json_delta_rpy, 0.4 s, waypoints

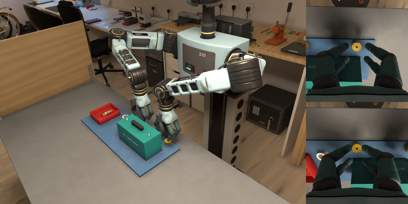R 397 -84 65, 1 0 -100, -3 100 0, 22, tips 19 -19 131, 19 19 131, -19 19 131, -19 -19 131. L 394 87 66, 0 -1 -100, -3 100 -1, 36, tips 19 26 131, 19 -26 131, -19 -26 131, -19 26 131. Base. Camera 916 725 753, -49 -68 -53, -78 62 -8

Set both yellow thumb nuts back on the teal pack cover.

{"right": {"position": {"x": 0.1, "y": -0.2, "z": -36.3}, "grip": 0.18, "thumb": {"thumb_x": 0.0, "thumb_y": 1.0, "thumb_z": -1.0}, "index": {"index_x": 0.0, "index_y": -1.0, "index_z": 0.0}, "middle": {"middle_x": 0.0, "middle_y": -1.0, "middle_z": 0.0}, "ring": {"ring_x": 0.0, "ring_y": 1.0, "ring_z": 0.0}}, "left": {"position": {"x": 2.1, "y": -0.7, "z": -35.8}, "rotation": {"roll": 0.5, "pitch": 0.0, "yaw": 0.0}, "grip": 0.19, "thumb": {"thumb_x": 0.0, "thumb_y": -7.1, "thumb_z": 0.6}, "index": {"index_x": 0.0, "index_y": 7.8, "index_z": 0.0}, "middle": {"middle_x": 0.0, "middle_y": 6.8, "middle_z": 0.6}, "ring": {"ring_x": 0.0, "ring_y": -6.7, "ring_z": 0.5}}}
